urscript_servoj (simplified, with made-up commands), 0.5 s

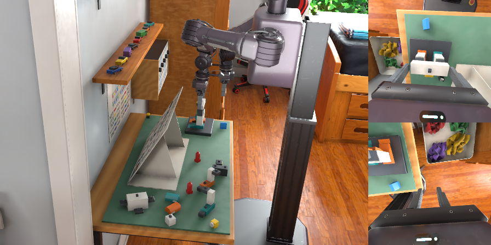R joints 97 92 -128 135 -67 -21 -55, 258 -326 139, 0 0 -100, 6 -100 0, 36. L joints 94 -17 -115 82 -64 7 13, 349 -146 147, 0 0 -100, -5 100 0, 104. Torso joints 740. Base. Camera 95 1689 954, 16 -88 -45, -98 -20 4
right: servoj([1.6962, 1.5970, -2.2286, 2.3478, -1.1722, -0.3699, -0.9561])
right: rq_move(172)
left: servoj([1.6363, -0.3040, -2.0058, 1.4384, -1.1256, 0.1205, 0.2302])
left: rq_move(15)
set_torso([0.740])
set_base([0.000, 0.000, 0.0000])

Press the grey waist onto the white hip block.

right: servoj([1.6966, 1.5961, -2.2284, 2.3491, -1.1731, -0.3706, -0.9535])
left: servoj([1.7352, -0.2104, -1.9463, 1.6178, -1.1525, 0.1402, 0.1333])
left: rq_move(29)
set_base([0.000, 0.000, -0.0002])
